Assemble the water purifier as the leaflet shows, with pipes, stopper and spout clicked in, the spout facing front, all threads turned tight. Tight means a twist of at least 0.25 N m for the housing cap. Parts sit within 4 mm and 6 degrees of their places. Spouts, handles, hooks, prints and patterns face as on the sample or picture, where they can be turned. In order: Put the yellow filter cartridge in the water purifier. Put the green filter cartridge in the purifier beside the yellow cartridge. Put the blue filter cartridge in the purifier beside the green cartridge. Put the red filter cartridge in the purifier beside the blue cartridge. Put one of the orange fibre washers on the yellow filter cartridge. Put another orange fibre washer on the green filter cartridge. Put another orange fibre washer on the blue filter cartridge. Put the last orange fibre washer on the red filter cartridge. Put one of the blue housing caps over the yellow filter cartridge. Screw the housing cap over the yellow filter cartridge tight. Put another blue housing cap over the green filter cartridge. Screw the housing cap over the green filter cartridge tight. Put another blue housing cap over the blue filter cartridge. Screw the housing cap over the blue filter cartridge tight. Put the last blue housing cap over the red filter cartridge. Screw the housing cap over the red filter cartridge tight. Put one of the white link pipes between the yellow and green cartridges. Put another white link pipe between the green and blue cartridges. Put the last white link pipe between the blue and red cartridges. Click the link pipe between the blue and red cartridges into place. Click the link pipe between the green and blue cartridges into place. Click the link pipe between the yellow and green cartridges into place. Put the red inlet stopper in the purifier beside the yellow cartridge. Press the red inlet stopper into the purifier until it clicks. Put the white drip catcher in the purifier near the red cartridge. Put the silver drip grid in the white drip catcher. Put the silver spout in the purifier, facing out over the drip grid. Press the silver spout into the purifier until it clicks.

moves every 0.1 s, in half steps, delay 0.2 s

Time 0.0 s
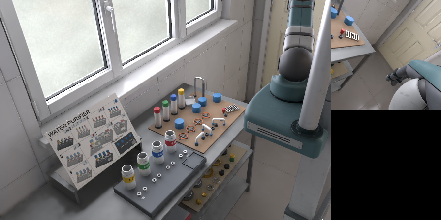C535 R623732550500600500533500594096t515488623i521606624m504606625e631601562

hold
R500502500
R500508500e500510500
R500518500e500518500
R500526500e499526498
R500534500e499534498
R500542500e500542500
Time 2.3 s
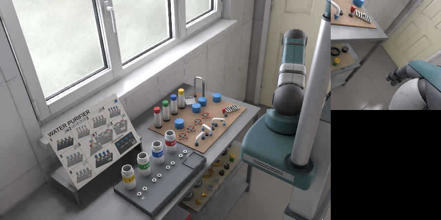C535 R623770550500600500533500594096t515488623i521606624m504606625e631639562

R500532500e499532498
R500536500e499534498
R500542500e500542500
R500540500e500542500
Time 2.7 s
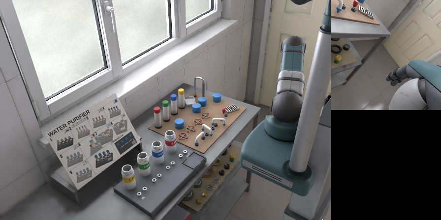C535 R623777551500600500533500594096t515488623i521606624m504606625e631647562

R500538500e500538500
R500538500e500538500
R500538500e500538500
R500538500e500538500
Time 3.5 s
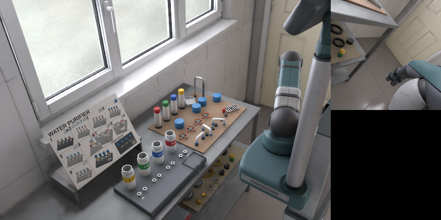C535 R623794550500600500533500594096t515488623i521606624m504606625e631664562

R500512500
R499506498
hold
R500502500
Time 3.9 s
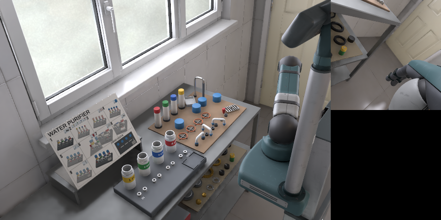C535 R623799551500600500533500594096t515488623i521606624m504606625e631668562

hold
hold
R498496510500498500500t500506501i500494501m500493500
R494492525500494500500t500512501i500488501m500488500
R484482541500490500500t500513501i500486501m500488500
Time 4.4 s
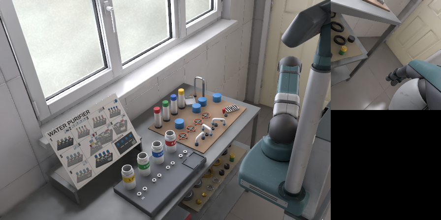C535 R623799550500600500533500594096t515488623i521606624m504606625e631669562

R473472555500484500500t500512500i500489500m500488500
R459462562500480500500t500512500i500489500m500488500
R446452564500476500500t500503500i500501500m500497500
R435446558500474500500t501514500i500492500m500496500
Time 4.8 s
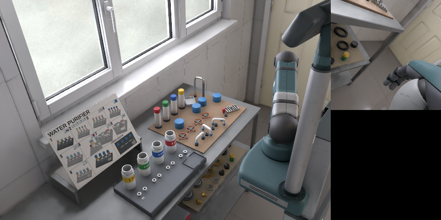C535 R620795559500600500526500597074t515502624i521590626m504592625e624660561

R426444549500474500500t500504500i500496500m500495500
R422442540500474500500i500497500m500495500
R419438535501476502500t500508499i500495499m500496499
R418436528501476502500t501526495i500484497m500492498
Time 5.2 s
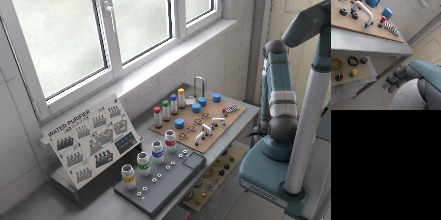C535 R608786570500600500509500600057t516513625i521584626m504586625e609644554

R418436524500476500500t500498500i500500499m500499500
R420434523500478500500i500506501m500502501
R421434525500480500500
R423436533501482502500
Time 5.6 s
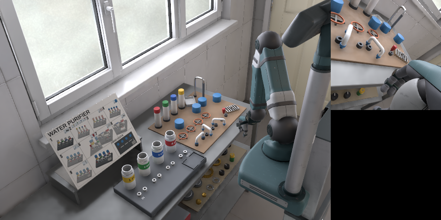C535 R589770578500600500488500599033t516528623i521573624m504578624e597630541

R423436539500484500500
R426438545500484500500
R425438547500486500500
R425438547500488500500
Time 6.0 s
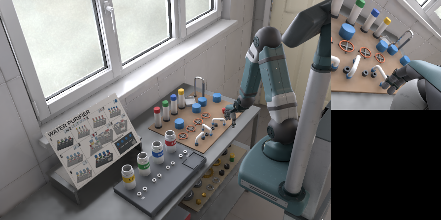C535 R573756585500600500474500597053t515513624i521581626m504581625e592621528

R427440546501488502500
R436448542501490502500
R444454536500492500500
R458468524500494500500
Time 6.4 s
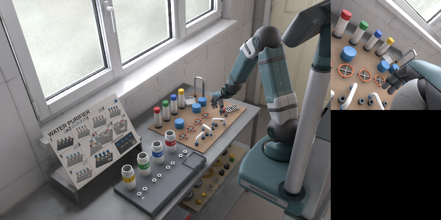C535 R557742595500600500464500593053t515513624i521581626m504581625e590618522

R476480514
R487490506
hold
hold
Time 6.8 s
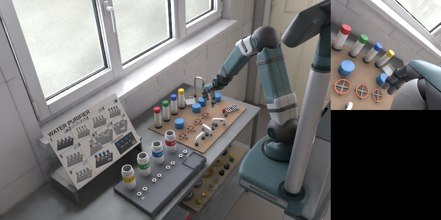C535 R548734601500600500460500592053t515513624i521581626m504581625e588618521

hold
B504500495
B515500481
R499502503 B529499463
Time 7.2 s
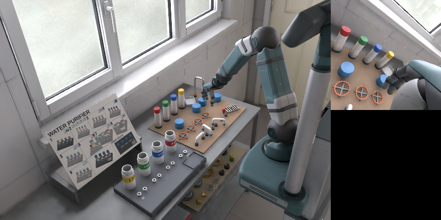C535 R548734602500600500460500592053t515513624i521581626m504581625e588618521

R498504505 B539498449
B543498446
R503500501500500500500 B540498451
B530499463
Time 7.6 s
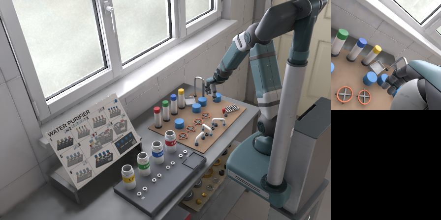C535 R554734618500600500471500596053t515513624i521581626m504581625e585618531

B515500481
R500498496
hold
R499498498
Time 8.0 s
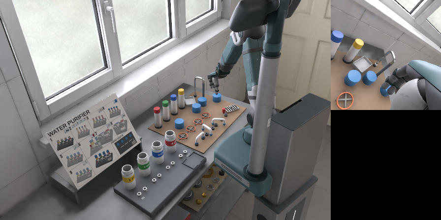C535 R560735631500600500480500598053t515513624i521581626m504581625e582618544

hold
hold
hold
R492502506500498500500t500501500i500498500m500498500
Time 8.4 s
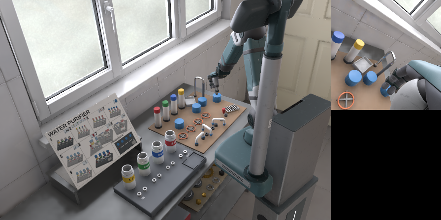C535 R560734631500600500480500598053t515513624i521581626m504581625e582618544

R481506516
R467512529500494500500m500499500
R456516541500492500500
R441518553500492500500
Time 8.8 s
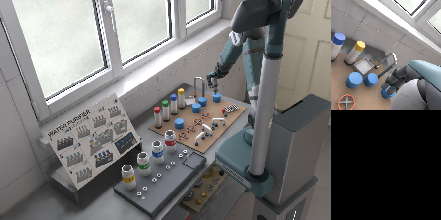C535 R557735633500600500478500598051t515514624i521580626m504579625e581619545

R432520557500490500500
R430522558502490499500
R431524560503490501500
R429522561501492502500
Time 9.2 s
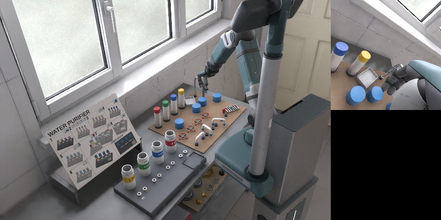C535 R544739644500600499471501596051t515514624i521580626m504580625e575626555

R429522561501492502500
R428522559503492501500
R430522558503492501500
R437520553500494500500
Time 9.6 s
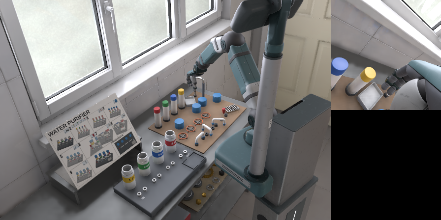C535 R528744658500600499465501594051t515514624i521579626m504580625e568637565

R448516545500496500500
R462510532503496501500
R476506520
R489502510
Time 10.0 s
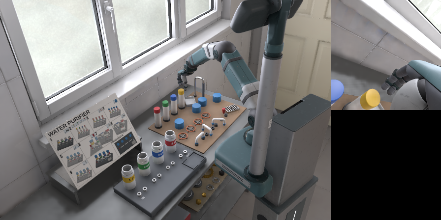C535 R516748669500600499461501592051t515514624i521579626m504580625e561651573

hold
R500500500
hold
R500502500
R500510500
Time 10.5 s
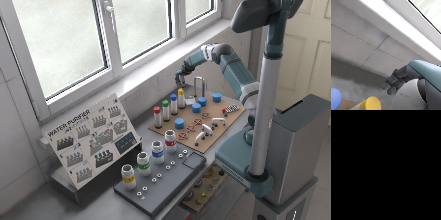C535 R514749671500600500460500592051t515514624i521579626m504580625e559655574

R499518498
R499528498
R500536500
R500530500
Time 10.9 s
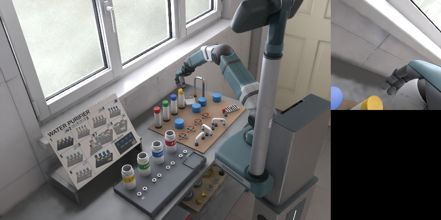C535 R513751671500600500460500592051t515514624i521579626m504580625e559656575

R500518500
hold
hold
hold
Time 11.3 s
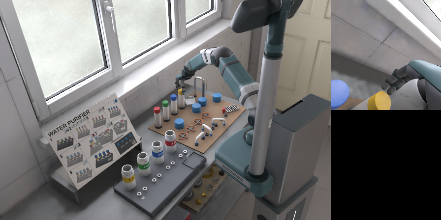C535 R513757670500600500460500592051t515514624i521579626m504580625e559659576

Rt500505500i500495500m500495500
hold
Rt500505500i500494500m500495500
Rt500504500i500494500m500495500
Rt500504500i500494500m500495500
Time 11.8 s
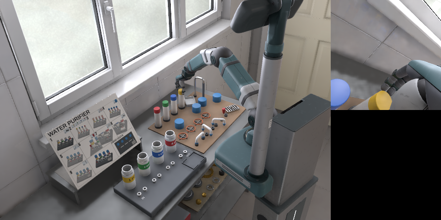C535 R513757670500600500460500592044t515517624i521576626m504576625e559659576

Rt500504500i500494500m500495500
Rt500504500i500494500m500495500
Rt500499500i500499500m500495500
Rm500495500
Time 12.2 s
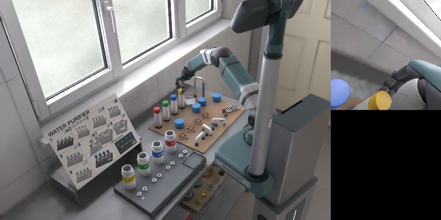C535 R513757670500600500460500592033t515521625i521569626m504570625e559659576

Rt500506499i500494499m500499500
Rt501516497i500489497m500498498
Rt501518496i500489497
R500498500m500497498
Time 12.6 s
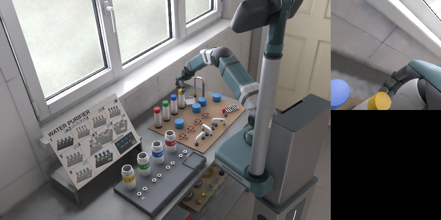C535 R513757670500600500460500592032t515520625i521567626m504566626e559659576

R500494500t501515497i499490497
R501484497m500496499
R502472490
R500462473500498500500
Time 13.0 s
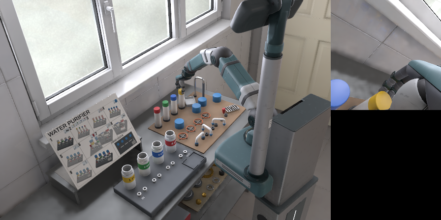C535 R513757670500600500460500592029t515523624i522566626m504567625e559659576

R502456453t502516497i499489497
R503458432500496500500t502518496i499488497m500495499
R504464411499494498500t502520495i499486496m500495498
R502468399499492498500t502520495m500494498
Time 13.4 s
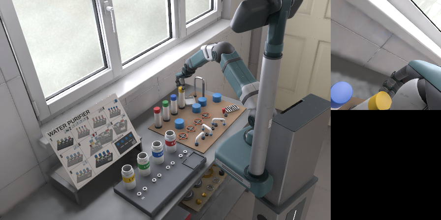C535 R514750665500600501459499591029t515522624i521566626m504567625e560650571

R503468396497492499500
R502468394498494501500
R502470394498492501500
R500470394497490499500
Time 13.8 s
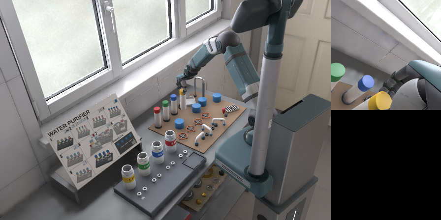C535 R515742644500600501454499589029t515523624i521567626m504567625e562634559

R494470396497488499500
R483470400500486500500
R469468404498484501500
R457468405497482499500
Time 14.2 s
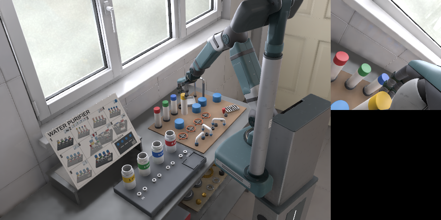C535 R515736621500600501448499586029t515523624i521567626m504567625e566621544

R445470409497478499500
R439470410498478501500
R436468409498476501500
R436468409500476500500
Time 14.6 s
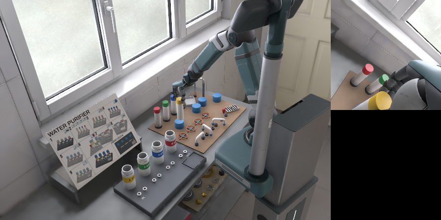C535 R507729600500600501437499578029t515523624i521567626m503567625e568615531

R435472407498476501500
R433478408498476501500
R432482406498474501500
R434488405500474500500
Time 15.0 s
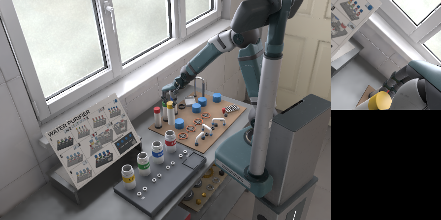C535 R495722581500600501424499565029t515523624i521567626m503567625e570612522

R433494403500474500500
R433498402498474501500
R433498402498474501500
R433498402498474501500
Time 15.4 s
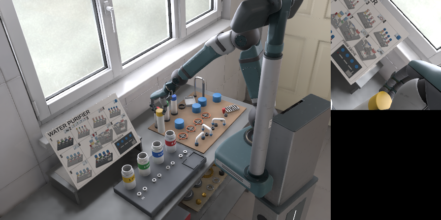C535 R482720561500600501413499549029t515523624i521567626m503567625e568611517

R433500403498476501500
R435500402498476501500
R434500401498476501500
R434498401498478501500
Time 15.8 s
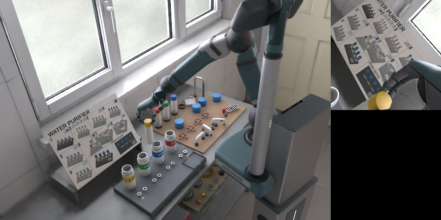C535 R470720544500600500406500534029t515523624i521567626m503567625e562613513

R434500401498478501500
R438500408498480501500
R447500417498482501500
R459498433499486503500
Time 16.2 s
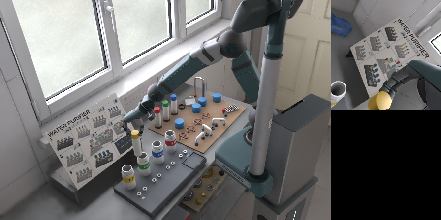C535 R455720521500600500401500515029t515523624i521567626m503567625e554615509

R472498456499492503500
R483498475500496500500
R494500487
hold
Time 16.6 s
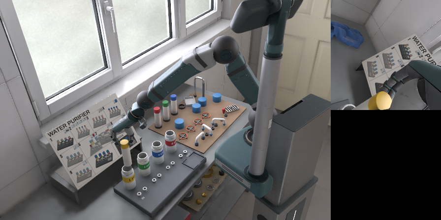C535 R446720508499600500400499506029t515523624i521567626m503567625e548618506

hold
hold
R500504500
R500508500498502501500
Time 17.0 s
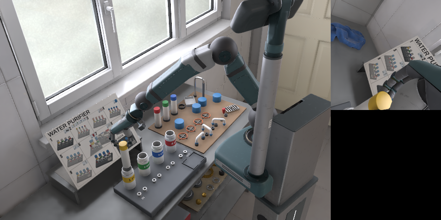C535 R445720506500600500400500504029t515523624i521567626m503567625e548619506

R500512500
R500516500
R500518500
R500518500
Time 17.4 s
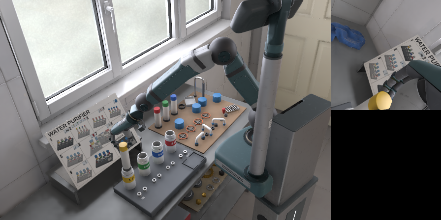C535 R445722506499600499400499505029t515523624i521567626m503567625e547619506

R500514500
R500508500
R500504500
hold
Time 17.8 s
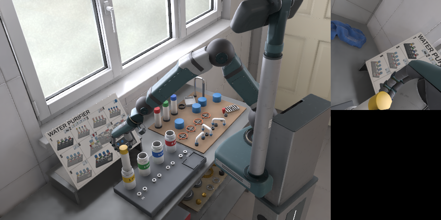C535 R445726506499600499400499505029t515523624i521567626m503567625e545620506

hold
hold
R501510502
R501524502
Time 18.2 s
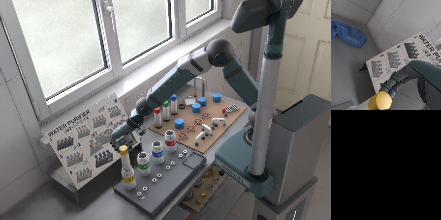C535 R445726506499600499400499505029t515523624i521567626m503567625e544621506

R500546500
R500562500
R500572500
R500572500
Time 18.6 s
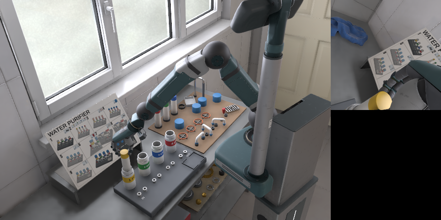C535 R445734506499600499400499505029t515523624i521567626m503567625e541623506

R502562499
R503548501
R501530502
R500514500
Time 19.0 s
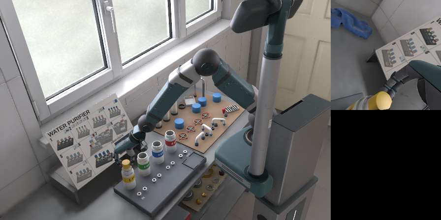C535 R445748506500600499400500505029t515523624i521567626m503567625e533629506

R500504500
hold
hold
Rt501510498i500492498m501497499
Rt500501500i500499500m500499500
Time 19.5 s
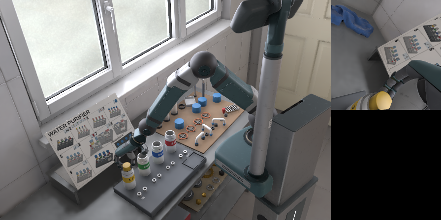C535 R445752506499600499400499505029t515523624i521567626m503567625e531631506

Rt500498500i500502500m500502500
Rt500496500i500504500m500504500
Rt500491500i500513500m500512500
Rt500491500m500511500
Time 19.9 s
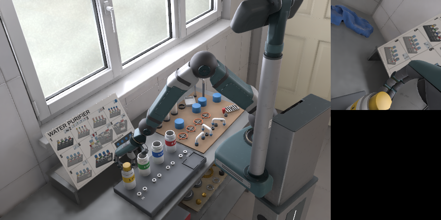C535 R445751506499600499400499505033t515520625i521568626m504568625e531631506

Rt500496500
Ri500502499
Rt500501500
hold
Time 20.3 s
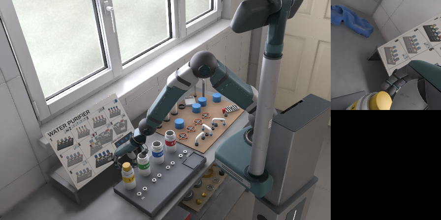C535 R445751506499600499400499505052t515513625i521580625m504580625e531631506

R500496500
R500488500
R505480506500502500500
R513476518500504500500
R524476535500508500500
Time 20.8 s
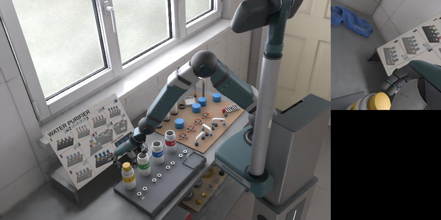C535 R445750506499600499400499505051t515513625i521580625m504580625e531631506

R537480553500512500500
R548488572500516500500
R554496585500518500500
R557502590499520498500
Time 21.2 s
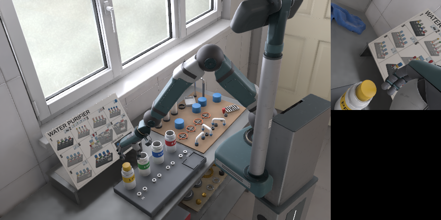C535 R451745515499600499401499513051t515513625i521580625m504580625e537626509

R560504591501520497500
R560504593502522499500
R560502593500522500500
R560502593502522499500
